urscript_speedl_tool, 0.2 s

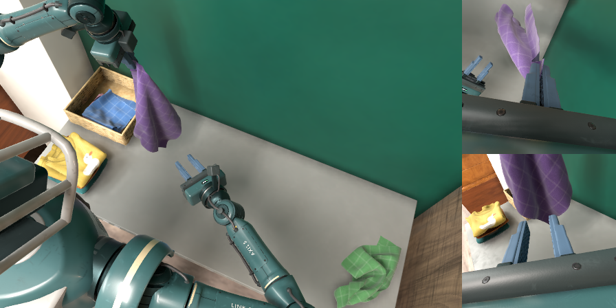R -83 925 479, -57 25 78, 81 0 59, 28. L -204 692 623, 19 96 19, 26 -23 94, 2. Base. Camera 1911, 4 88 48, 100 -5 0

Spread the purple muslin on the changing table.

speedl(in_tool([0.000, 0.000, 0.000, 0.00, 0.00, 0.00]), a=5) # right
rq_move(190) # right
speedl(in_tool([0.000, 0.006, -0.003, -0.01, 0.03, -0.68]), a=5) # left
rq_move(255) # left
set_base([0.000, 0.000, 0.00])
